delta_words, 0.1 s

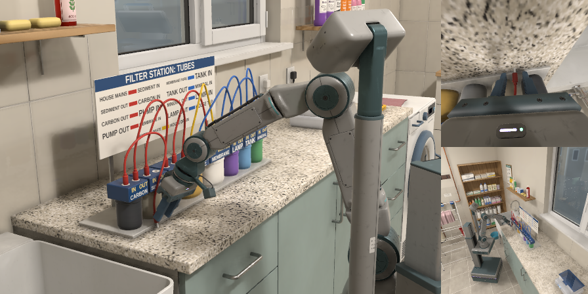R -162 581 1473, -47 86 19, -51 -9 -85, 34. Base. Camera 1523, -1 26 96, 100 2 0

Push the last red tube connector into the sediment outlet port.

R left 11 down 4 away 8 tipaway 0 B500500500
